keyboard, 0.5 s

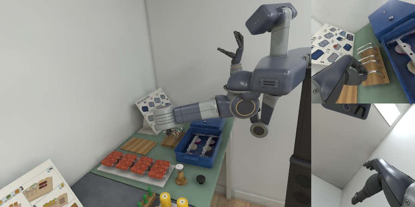R 399 64 1093, -54 -74 40, 66 -67 -34, 96, tips 15 -12 123, 21 106 124, 4 106 125, -13 107 122, -28 104 102. L 8 597 1087, 0 100 0, -21 0 -98, 0, tips 15 -43 124, 24 -51 125, 7 -51 125, -10 -40 61, -21 -39 55. Base. Camera 694, -4 33 94, 99 13 0

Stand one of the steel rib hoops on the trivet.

L> d8 r49 s1 ring 0 0 -2 little 0 -2 -4
